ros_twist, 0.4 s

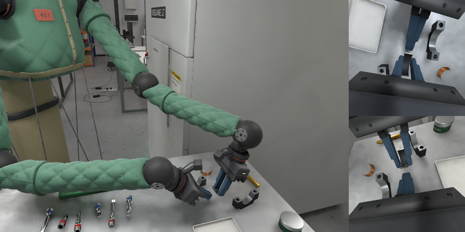R 866 -152 881, 58 52 -63, 66 -75 0, 0. L 899 -122 892, -25 -23 -94, -66 75 0, 20. Camera 963 -696 1412, -34 84 -42, 92 39 3

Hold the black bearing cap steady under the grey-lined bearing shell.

right_twist: {linear: {x: 0.063, y: -0.015, z: 0.021}, angular: {x: 0.00, y: 0.00, z: 0.16}}
right_gripper: {position: 0.040}
left_twist: {linear: {x: 0.030, y: 0.003, z: 0.047}, angular: {x: 0.01, y: 0.00, z: 0.15}}
left_gripper: {position: 0.012}
